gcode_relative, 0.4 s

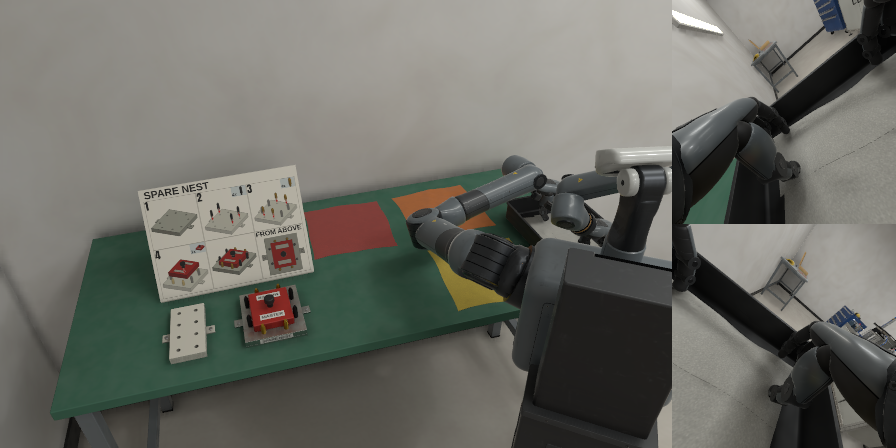R 510 -13 848, 13 -17 -98, 59 -78 21, 28, tips 16 16 123, 26 78 125, 6 44 75, -13 40 67. L 660 113 848, 13 -16 -98, -60 78 -20, 29, tips 17 -15 123, 26 -78 125, 6 -44 75, -13 -40 66. Base. Camera -804 128 1778, 73 37 -58, 41 -91 -6

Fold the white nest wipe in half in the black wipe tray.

T1 G91 G1 X-3.6 Y4.0 Z0.2 A0.0 B0.0 C0.0 S29.2
T1 M100 (thumb) 0.6 -0.9 0.5
T2 G91 G1 X-2.4 Y3.8 Z-0.3 A0.0 B0.0 C0.0 S29.2
